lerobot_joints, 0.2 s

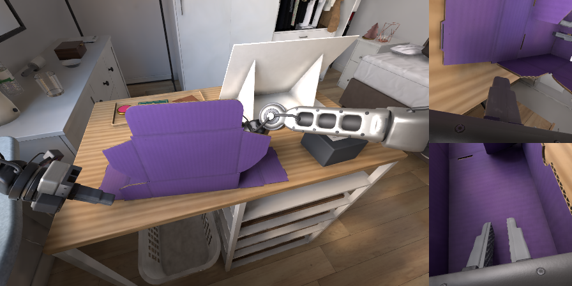R joints 75 44 -94 97 -68 43 -53, 451 -55 838, 3 70 -72, 100 -2 2, 19. L joints 90 75 -114 111 -44 48 5, 361 199 861, -1 -76 -65, -2 -65 76, 0. Torso joints 363. Base. Head -8 44. Camera 119 -11 1240, 71 -10 -69, -14 -99 0
{"right_j1.pos": 75.0, "right_j2.pos": 44.3, "right_j3.pos": -94.1, "right_j4.pos": 96.9, "right_j5.pos": -68.4, "right_j6.pos": 43.4, "right_j7.pos": -53.2, "right_grip.pos": 18, "left_j1.pos": 90.2, "left_j2.pos": 75.2, "left_j3.pos": -114.4, "left_j4.pos": 111.4, "left_j5.pos": -44.0, "left_j6.pos": 47.8, "left_j7.pos": 4.9, "left_grip.pos": 0, "t1.pos": 362.8, "forward.pos": 0.0, "left.pos": 0.0, "turn_left.pos": 0.0, "pan.pos": -8.0, "tilt.pos": 44.0}

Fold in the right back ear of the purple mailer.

{"right_j1.pos": 73.6, "right_j2.pos": 43.8, "right_j3.pos": -95.0, "right_j4.pos": 96.2, "right_j5.pos": -68.8, "right_j6.pos": 42.7, "right_j7.pos": -53.2, "right_grip.pos": 18, "left_j1.pos": 89.4, "left_j2.pos": 72.1, "left_j3.pos": -114.8, "left_j4.pos": 114.4, "left_j5.pos": -46.5, "left_j6.pos": 42.9, "left_j7.pos": 9.7, "left_grip.pos": 0, "t1.pos": 361.9, "forward.pos": 0.0, "left.pos": 0.0, "turn_left.pos": 0.0, "pan.pos": -8.0, "tilt.pos": 44.0}
